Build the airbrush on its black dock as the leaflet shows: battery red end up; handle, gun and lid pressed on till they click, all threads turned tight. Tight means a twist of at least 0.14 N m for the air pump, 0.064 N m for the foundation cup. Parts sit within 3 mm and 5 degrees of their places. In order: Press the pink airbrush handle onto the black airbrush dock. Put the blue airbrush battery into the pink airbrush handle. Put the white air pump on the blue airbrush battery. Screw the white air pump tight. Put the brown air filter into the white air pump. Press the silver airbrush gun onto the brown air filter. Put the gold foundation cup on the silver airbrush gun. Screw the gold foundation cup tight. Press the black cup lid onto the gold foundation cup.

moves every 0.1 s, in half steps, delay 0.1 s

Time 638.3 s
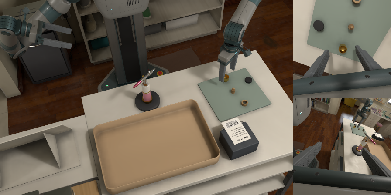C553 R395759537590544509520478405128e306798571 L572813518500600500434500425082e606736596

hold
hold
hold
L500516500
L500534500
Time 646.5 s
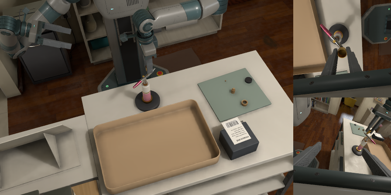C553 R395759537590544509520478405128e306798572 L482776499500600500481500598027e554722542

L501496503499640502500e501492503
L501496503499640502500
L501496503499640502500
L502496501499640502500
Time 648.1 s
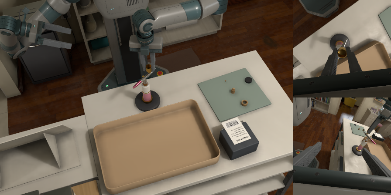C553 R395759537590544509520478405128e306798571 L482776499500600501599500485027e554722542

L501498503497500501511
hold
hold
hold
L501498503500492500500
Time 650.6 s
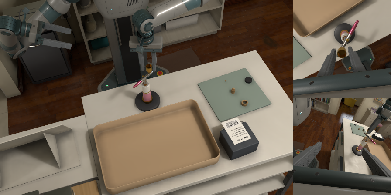C553 R395759537590544509520478405128e306798572 L482776499500600500400500500038e552705547

L501498503500362500500
L503498503500362500500e483460511
L503498503500362500500
L501498503500370500500
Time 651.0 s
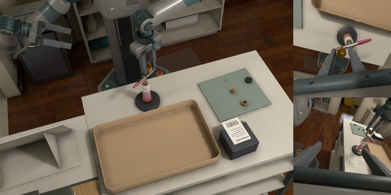C553 R395759537590544509520478405128e306798571 L482776499500600500429500429038e551699548

L501498503500406500500
L501498503500448500500
hold
hold
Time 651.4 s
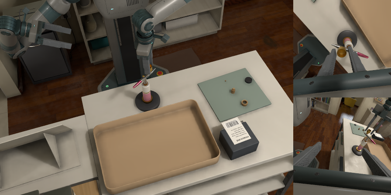C553 R395759537590544509520478405128e306798571 L482776499500600500480500402038e549694550

hold
hold
L503498503
hold
L505498504
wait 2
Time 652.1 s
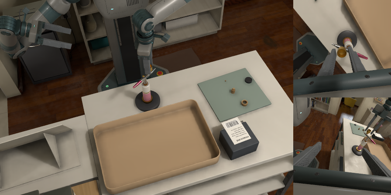C553 R395759537590544509520478405128e306798571 L482776499500600500482500402038e549694550

hold
hold
L501498503500500500462
hold
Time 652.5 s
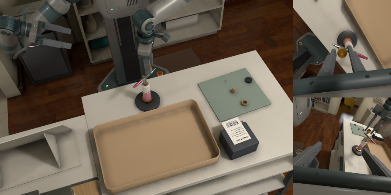C553 R395759537590544509520478405128e306798571 L482776499500600500482500402035e549694550

hold
hold
L501498504500522500500
L501498504500564500500
L501498503500604500500
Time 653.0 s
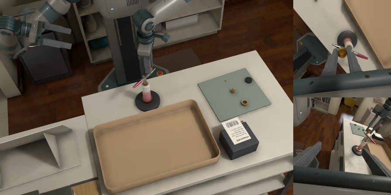C553 R395759537590544509520478405128e306798571 L482776499500600500480500402027e549694550

L501498503499626502500
L501498503499634502500
L501498504499636502500
L501498504500638500500e508534488
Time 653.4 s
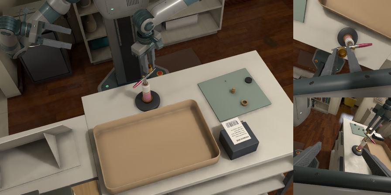C553 R395759536590544509520478405128e306798571 L482776499500600500426500433027e551700549

L501498504500638500500
L501498503500638500500
L501498503499638502500
L503498503499638502500
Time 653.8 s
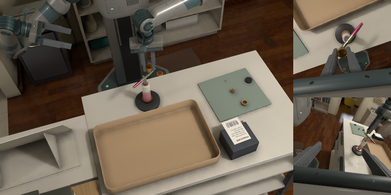C553 R395759536590544509520478405128e306798572 L482776499500600500400500504027e553705547

L503498503499638502500
L501498504500638500500e501528492
L501498503500638500500
L501498503500638500500
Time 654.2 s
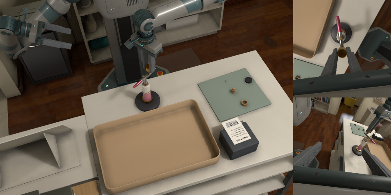C553 R395759537590544509520478405128e306798572 L482776499500600500432500573027e554710545

L501498503500638500500
L503498503500638500500
L503498503500638500500
L503498503500622500500e500520494
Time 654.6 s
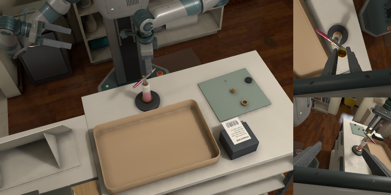C553 R395759537590544509520478405128e306798571 L482776499500600500503500600027e554715544

L501498503500594500500
L501498503500570500500
L501498503500554500500
L501498503500548500500
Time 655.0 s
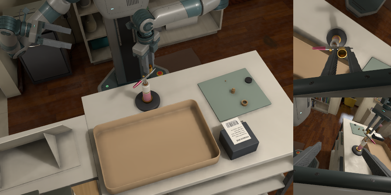C553 R395759537590544509520478405128e306798572 L482776499500600500559500581027e554718543

L501498503500546500500
L501498503500562500500
L501498503500588500500
L501498503500614500500
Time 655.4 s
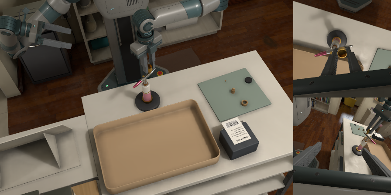C553 R395759537590544509520478405128e306798572 L482776499500600500579500561027e554719543

L503498503499630502500e499518496
L501498503499612502500
L501498503500572500500
L501498503500534500500
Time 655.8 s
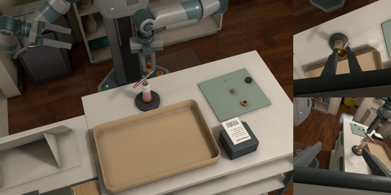C553 R395759537590544509520478405128e306798572 L482776499500600500600500500027e554722542

hold
hold
hold
L501498503500500500511
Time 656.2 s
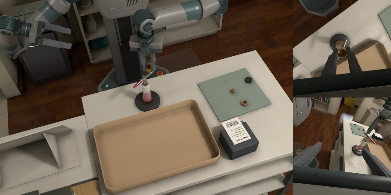C553 R395759537590544509520478405128e306798572 L482776499500600500599500485027e554722542

hold
hold
hold
L503498503500492500500
